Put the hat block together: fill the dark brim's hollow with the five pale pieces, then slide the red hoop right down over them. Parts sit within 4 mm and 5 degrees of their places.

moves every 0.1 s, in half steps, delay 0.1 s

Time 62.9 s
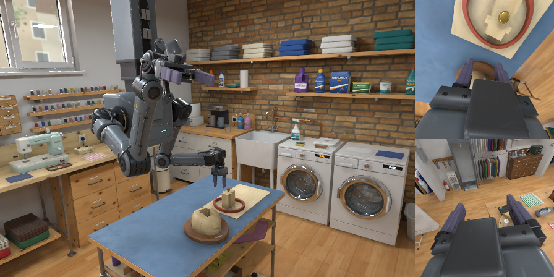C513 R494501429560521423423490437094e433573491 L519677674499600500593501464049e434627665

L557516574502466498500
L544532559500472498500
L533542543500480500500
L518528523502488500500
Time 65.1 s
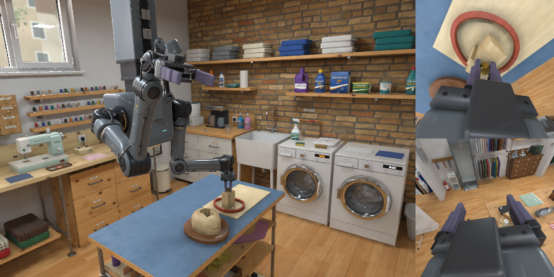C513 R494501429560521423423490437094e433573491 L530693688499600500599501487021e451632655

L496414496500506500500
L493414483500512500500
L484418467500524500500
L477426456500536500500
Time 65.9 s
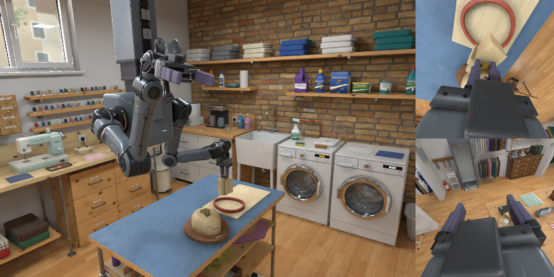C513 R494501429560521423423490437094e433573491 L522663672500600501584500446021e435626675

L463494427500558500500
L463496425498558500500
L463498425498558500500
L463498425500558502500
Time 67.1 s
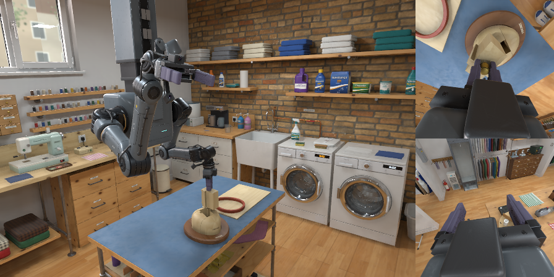C513 R494501429560521423423490437094e433573491 L497663624501600500467501406021e436621688

L481510462500530500500
hold
hold
hold
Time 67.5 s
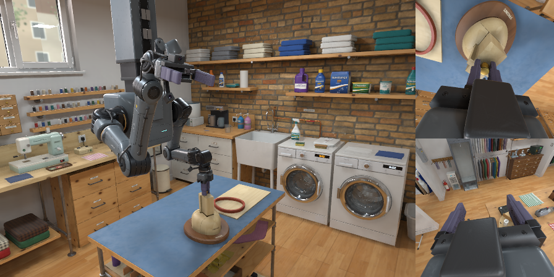C513 R494501429560521423423490437094e433573491 L493664617501600500450501413021e438622688

hold
hold
L502498498
hold
hold
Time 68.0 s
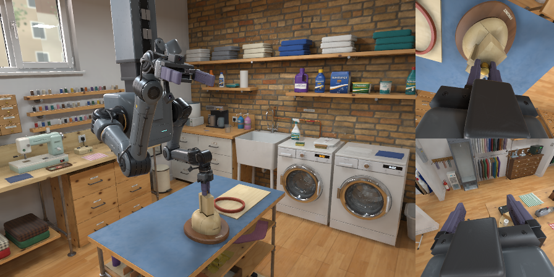C513 R494501429560521423423490437094e433573491 L493664617501600500450501413021e439622688

hold
L500502500
L500506500500498502500
L500508500
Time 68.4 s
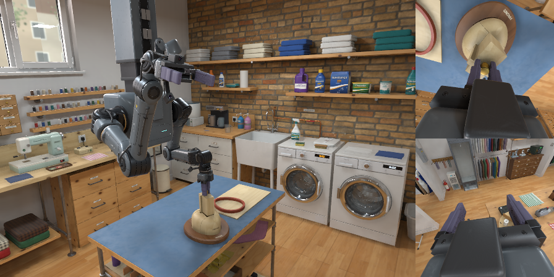C513 R494501429560521423423490437094e433573491 L493665617501600500451500413021e438622687

L500508498
L502510500
L502508500
L500504500
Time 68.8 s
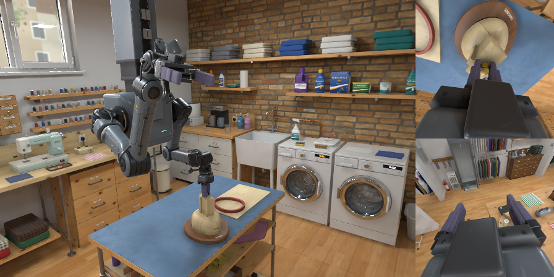C513 R494501429560521423423490437094e433573491 L494667617500600500451500413021e438622687

hold
hold
hold
L500516500
L500536500
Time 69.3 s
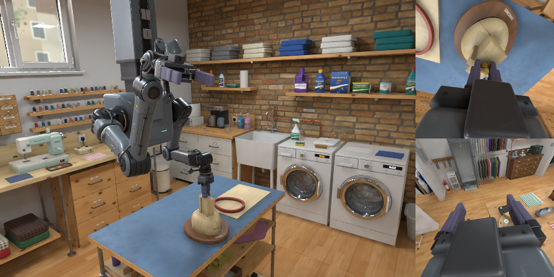C513 R494501429560521423423490437094e433573491 L494668617500600500451500413021e437622687

L500542500
L500540500
L500540500
L498540500
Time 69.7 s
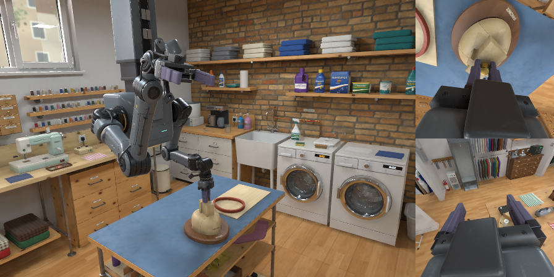C513 R494501429560521423423490437094e433573491 L494678617500600500451500413021e436622686

L500540500
L500540500
L500534500
L500528500
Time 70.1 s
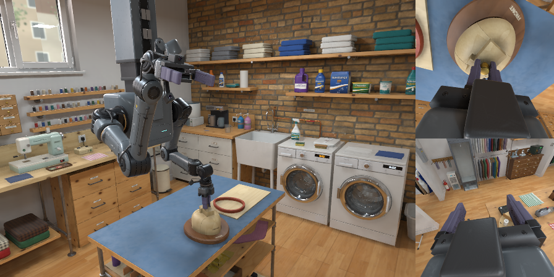C513 R494501429560521423423490437094e433573491 L493687617500600500451500413021e435622685

L500524500
L500518500
L500508500
hold
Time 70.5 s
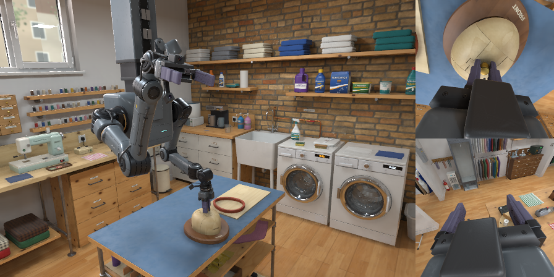C513 R493501429560521423423490437094e433573491 L493692617500600500451500413021e434622684

hold
L500502500500500500517
hold
hold
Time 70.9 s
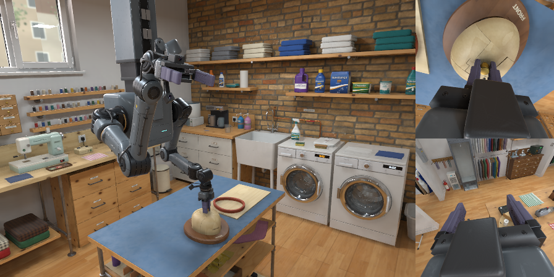C513 R494501429560521423423490437094e433573491 L493692617500600500451500413021e435622684

hold
hold
hold
hold
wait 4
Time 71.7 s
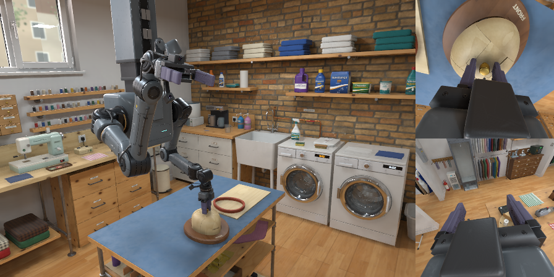C513 R494501429560521423423490437094e433573491 L493692617500600500451500413038e434622684

L498500500
hold
L500500500
hold
R502506504500500500460 L504498496500504500500
R510542523506500506460 L521486482500522500500
R519580544509500513460 L541476465500540500503
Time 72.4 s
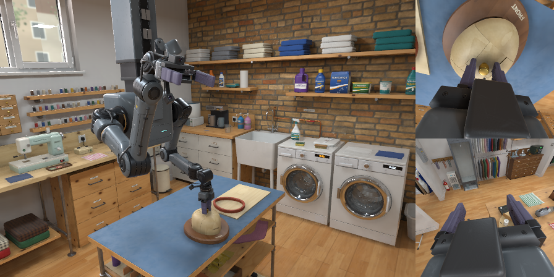C513 R494505431560523423423490437094e433576491 L495691615500600500445500417038e436623682

R524596554511498515500 L551482456500552500500
R520598554513498515500 L554494454500556500500
R520596554513498515460 L554500452500558500500
R522596556513498515472 L556500454500558500500
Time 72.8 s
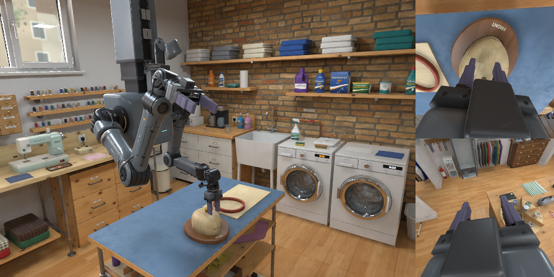C513 R499526443557536426425487435054e430588496 L507688605500600500415500447041e444629670

R522598556513498515500 L556500454500556500500
R520598556513496517500 L556500452500556500500
R518596555513496517500 L556500452500556500500
R518598555511496515500 L554498452500556500500
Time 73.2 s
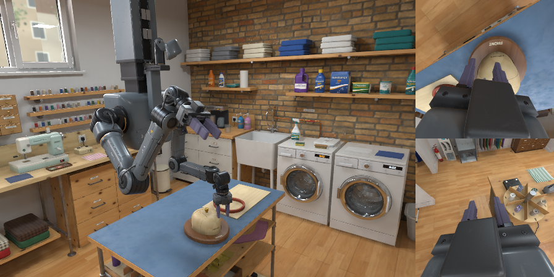C513 R504548455554550432428484432040e427597501 L519689594500600500401500488041e454632656

R516598555511496515500 L554498454500558500500
R514598555513496517500 L554500454500558500500
R514596557513494519500 L556500452500556500500
R512596559511494519500 L556500452500556500500
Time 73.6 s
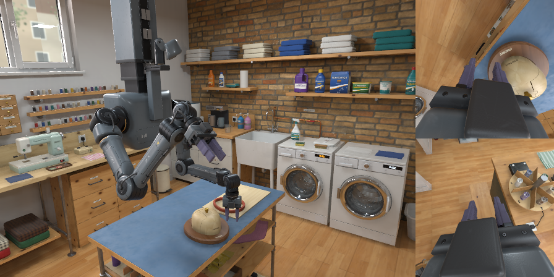C513 R507569468549562438433482428040e423605506 L531689583500600501405500531041e466632645

R510598559511494517500 L556498454498556500500
R506598557511492517500 L554498454498558500500
R506598557511492517500 L554500452500558500500
R506596559511492517500 L556500452500556500500
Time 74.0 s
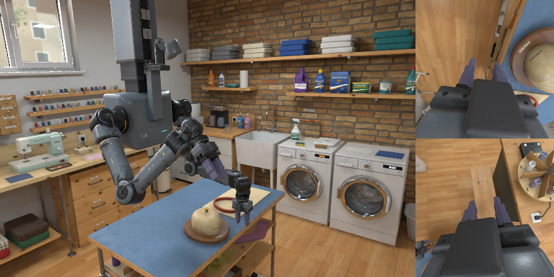C513 R509591480543572446439479424040e419613513 L543689573500600500428499570041e481628634

R504596558511490517500 L556498454498556500500
R502596560511488515500 L555498456498556500500
R502596560509488515500 L554500452500556500500
R500596558509488515500 L554502452500556500500
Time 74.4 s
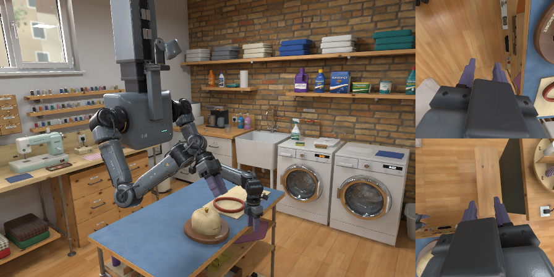C513 R510613494538581455448479417040e414619520 L555689562499600501464499593041e499618626

R498594558509486515500 L547516457498550500500
R495594562509486515500 L536532469498538500500
R494596560511486515500 L521524486500520498500
R492596560511484517500 L506508494498506498500
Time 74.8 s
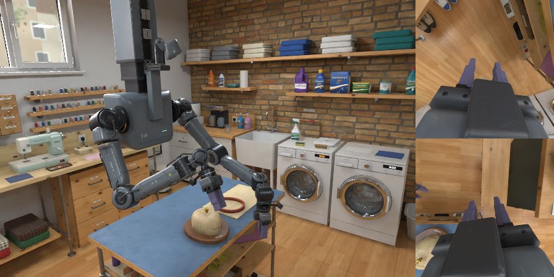C513 R510634507533588465459479411040e410624528 L563693555500600501493499600041e511606617

R489596561511484519500
R487594561511484519500
R488592559513482519500 L502498498500500500500
R486594559513482519500
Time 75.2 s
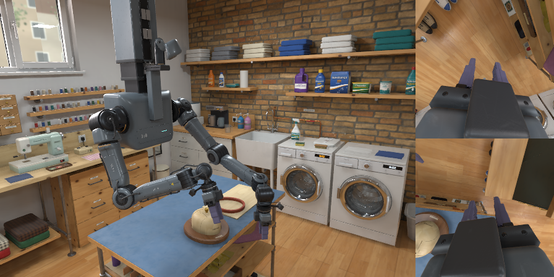C513 R507655520523594476474483405040e407627537 L563693555500600500493500600041e511606617

R485594561513482519500 L500500500
R483594561513482519500
R483592561515480519500
R483592561515480519500
